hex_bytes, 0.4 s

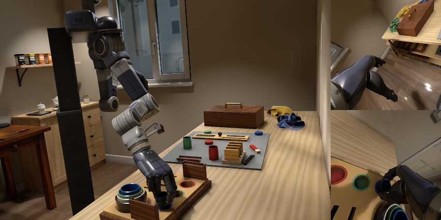R -41 377 718, 1 100 -3, 67 -3 -74, 34, tips 15 22 124, 24 70 125, 5 72 126, -10 43 56, -22 42 51. L -185 167 1762, 0 100 0, -84 0 -54, 96, tips 15 12 123, 21 -106 124, 4 -106 125, -13 -107 122, -28 -104 102. Base. Camera 432, -2 18 98, 100 9 0

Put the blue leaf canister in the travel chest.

7FF8058038008008008147FD78880280186C80380086D8048047FA815800800800800800800800800800000800800800800800800800800800800800800800800800800800800
